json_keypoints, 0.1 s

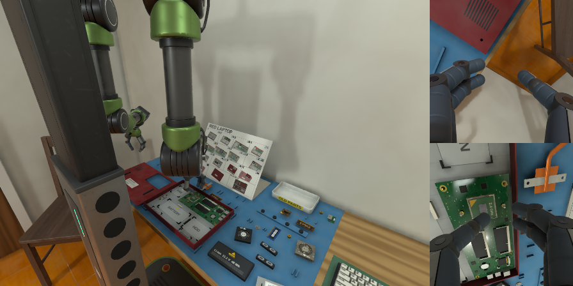R 274 -38 68, 23 0 -97, 97 -1 23, 27, tips 0 -23 145, 12 21 146, -12 22 146. L 265 488 108, 0 0 -100, -50 87 0, 42, tips 0 30 146, 12 -29 146, -12 -29 147. Base. Camera -245 -623 652, 68 61 -41, 67 -74 0
{"right": {"points": [246.5, -38.1, 184.8, 250.5, -37.9, 62.6, 296.6, -38.3, 73.2], "thumb": [0.0, -22.9, 145.3], "index": [11.5, 21.4, 146.4], "middle": [-11.5, 21.6, 146.3]}, "left": {"points": [265.5, 488.3, 228.1, 249.9, 515.1, 108.1, 280.9, 461.3, 108.1], "thumb": [0.0, 30.2, 145.5], "index": [11.5, -29.0, 146.5], "middle": [-11.5, -28.9, 146.6]}, "base": [0.0, 0.0, 0.000]}

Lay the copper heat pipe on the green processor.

{"right": {"points": [247.0, -38.6, 185.2, 249.6, -38.4, 62.6, 298.5, -38.8, 73.9], "thumb": [0.0, -24.8, 146.3], "index": [11.5, 24.4, 147.4], "middle": [-11.5, 23.6, 147.3]}, "left": {"points": [265.7, 488.3, 227.9, 250.1, 515.2, 107.9, 281.2, 461.3, 107.9], "thumb": [0.0, 30.5, 145.4], "index": [11.5, -29.6, 146.6], "middle": [-11.5, -29.5, 146.7]}, "base": [0.1, -0.1, 0.000]}
